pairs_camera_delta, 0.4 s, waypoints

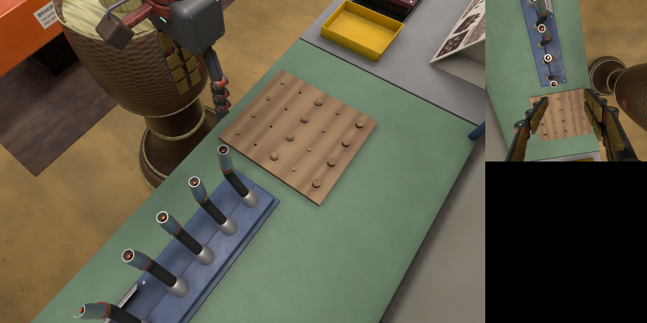R -61 -106 478, 5 44 90, -69 -63 35, 70. Camera 711, -5 -44 -90

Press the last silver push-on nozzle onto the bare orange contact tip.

done
